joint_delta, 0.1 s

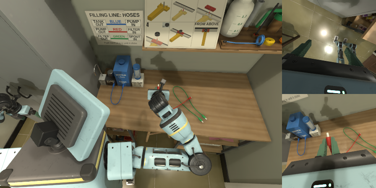R joints 125 103 -67 137 -103 76 -136, 402 -452 339, 78 -12 -61, -15 -99 0, 15. L joints 119 83 -71 131 -73 108 -129, 328 372 237, 0 0 -100, 0 -100 0, 110. Torso joints 433. Base. Camera -55 -367 1030, 53 2 -85, -5 -100 -6

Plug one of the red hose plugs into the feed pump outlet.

R500499501500500502501485 L500501500500499499499500 B500499500
